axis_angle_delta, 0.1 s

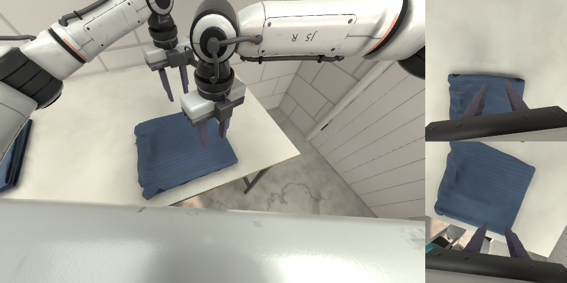R 368 13 127, -1 0 -100, 59 -81 0, 50. L 557 150 126, -1 1 -100, 59 -81 -1, 50. Base. Head 3 57. Camera 140 3 468, 54 3 -84, 5 -100 0

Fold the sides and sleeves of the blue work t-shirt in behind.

right position: 0.0 0.0 0.0; rotation: -0.99 -0.15 0.07 0.1
left position: 0.0 0.0 0.0; rotation: -0.50 -0.86 0.00 0.2
base: 0.0 0.0 -5.5
head: 0.2 0.0
